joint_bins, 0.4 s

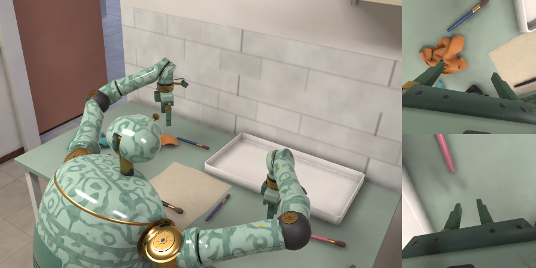R joints 133 45 -103 98 -110 110 -98, 580 -231 66, -1 1 -100, -91 -41 1, 35. L joints 139 53 -95 78 -133 142 -56, 593 380 173, 0 0 -100, -44 -90 1, 110. Torso joints 110. Base. Camera -290 -861 972, 57 65 -50, 76 -65 2

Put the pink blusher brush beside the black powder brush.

129 132 113 77 128 130 64 89 123 121 131 118 124 128 165 255 129 128 128 128
